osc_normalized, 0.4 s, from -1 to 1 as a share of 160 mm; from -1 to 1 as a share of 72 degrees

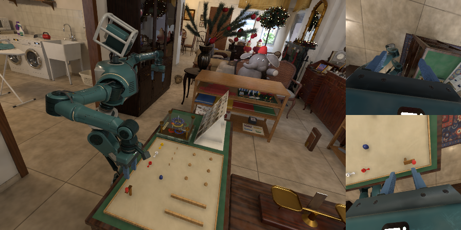R 194 -614 142, 1 0 -100, -41 -91 -1, 42. L 298 360 240, 0 -1 -100, 92 -38 0, 86. Base. Camera 281 -1164 714, 10 88 -47, 99 -7 9

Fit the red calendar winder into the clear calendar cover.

[-0.060, -0.203, -0.136, 0.000, -0.001, 0.017, 0.23, 0.000, 0.000, 0.000, 0.000, 0.000, 0.000, -0.56, 0.000, 0.000, 0.000]
